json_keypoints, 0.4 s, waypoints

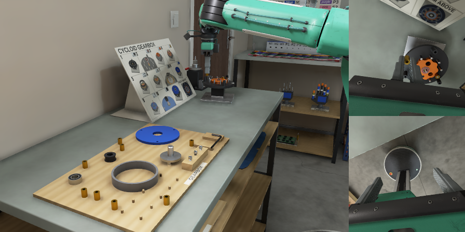R 347 -139 377, 0 1 -100, 0 -100 -1, 110. L 687 5 146, -1 0 -100, 43 -90 -1, 12. Base. Camera -23 1126 403, 59 -74 -33, -78 -62 0
{"right": {"points": [346.9, -140.8, 497.2, 346.8, -74.5, 377.9, 346.7, -204.5, 376.5]}, "left": {"points": [688.1, 4.3, 265.9, 694.0, -9.6, 145.8, 680.2, 19.1, 146.1]}, "base": [0.0, 0.0, 0.000]}

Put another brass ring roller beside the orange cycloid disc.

{"right": {"points": [347.2, -139.1, 497.0, 347.0, -74.2, 376.9, 347.0, -204.2, 377.0]}, "left": {"points": [712.7, -57.8, 257.9, 716.8, -65.9, 137.9, 709.0, -47.2, 138.0]}, "base": [0.4, -0.7, -0.001]}
